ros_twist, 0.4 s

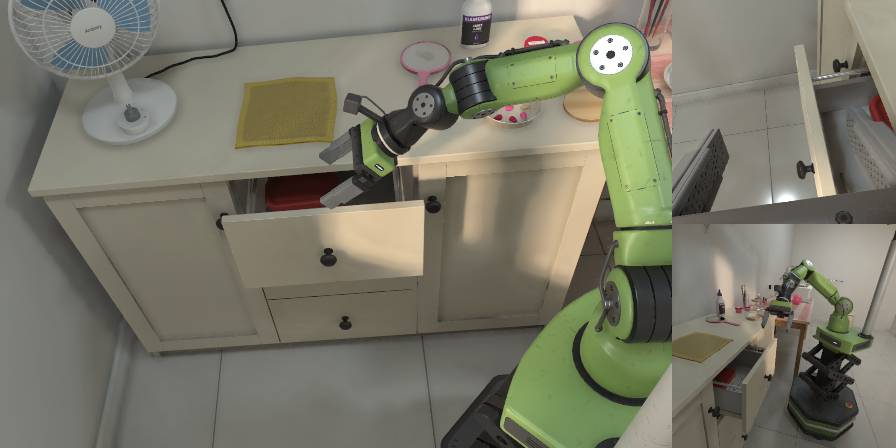R 551 75 327, 56 56 -62, 71 -70 0, 94. Camera -32 565 1139, 48 -40 -78, -72 -69 -9

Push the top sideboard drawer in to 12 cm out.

finished: true
